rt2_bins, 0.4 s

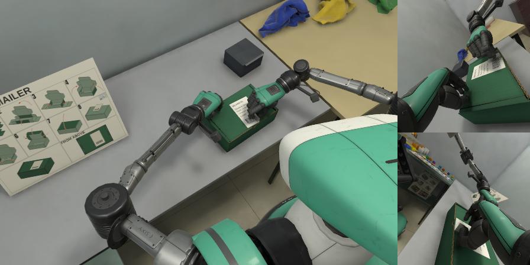R 456 -174 882, -3 45 -89, -5 89 45, 9, tips 17 30 106, 18 64 108, 6 43 74, -10 40 66, -22 39 59. L 541 -66 889, 23 -36 -91, -40 81 -42, 6, tips 15 -37 124, 21 -58 126, 4 -58 125, -12 -58 122, -28 -61 109. Base. Camera 14 300 1777, 45 -26 -85, -47 -88 2

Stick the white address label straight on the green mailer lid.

0 128 124 126 127 126 128 233 128 128 128 128 127 128 128 128 129 128 128 129 128 128 128 128 128 128 128 128 128 194 128 129 128 128 128 128 128 128 128 128 128 128 128 128 128 128 128 128
